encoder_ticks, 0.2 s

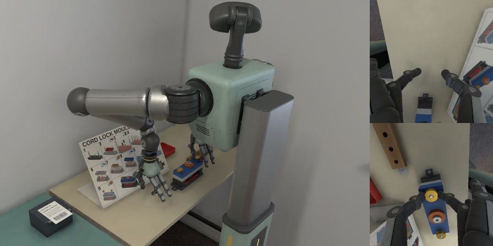R joints 80 44 -117 130 -67 -28 -6, 311 -195 104, 0 0 -100, -100 3 0, 22, tips 0 -20 145, 23 83 143, 0 19 146, -23 81 144. L joints 84 32 -126 131 -62 -29 9, 289 155 93, 0 0 -100, 100 9 0, 42, tips 0 30 145, 23 -102 129, 0 -29 147, -23 -100 131. Torso joints 866. Base. Camera -600 1012 1018, 58 -69 -44, -74 -67 8
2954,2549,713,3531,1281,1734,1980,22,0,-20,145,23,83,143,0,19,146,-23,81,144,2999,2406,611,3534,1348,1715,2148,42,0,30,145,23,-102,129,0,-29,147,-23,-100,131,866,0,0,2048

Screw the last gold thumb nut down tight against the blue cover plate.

2940,2556,732,3532,1269,1733,2302,7,0,-17,144,23,83,142,0,14,145,-23,83,143,3000,2407,611,3535,1348,1716,2148,42,0,31,145,23,-102,130,0,-29,147,-23,-103,128,866,0,0,2048
